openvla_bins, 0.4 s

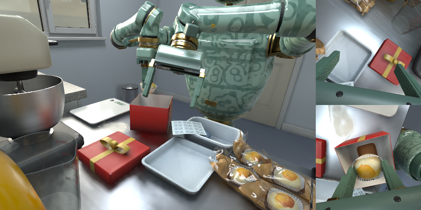R -36 -78 656, -4 93 37, 22 -36 91, 48. L 27 -18 447, -28 95 -15, -95 -24 20, 106. Camera 327, 3 -93 -37

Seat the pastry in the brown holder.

143 130 123 127 126 126 107 133 134 109 104 166 132 254
